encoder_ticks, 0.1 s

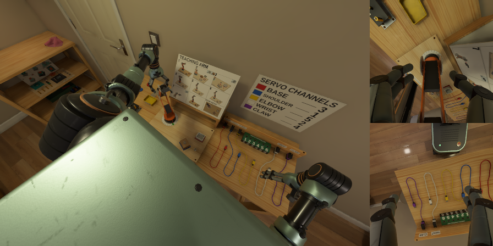R joints 5 0 107 0 -112 -90, 433 -237 221, 0 0 -100, 0 100 0, 126, tips 0 -75 146, 12 74 147, -12 74 147. L joints 34 45 46 42 -97 127, 478 599 253, -6 -15 -99, 91 -41 1, 72, tips 0 45 146, 12 -44 146, -12 -44 146. Torso joints 945. Base. Camera 105 47 879, 38 34 -86, 66 -75 0
2104,2049,3267,2048,773,1024,126,0,-75,146,12,74,147,-12,74,147,2432,2560,2576,2527,947,3489,72,0,45,146,12,-44,146,-12,-44,146,945,0,0,2048

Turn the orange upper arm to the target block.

2104,2049,3267,2049,773,1024,126,0,-75,146,12,74,147,-12,74,147,2424,2550,2571,2517,965,3490,72,0,45,146,12,-44,146,-12,-44,146,945,0,0,2048
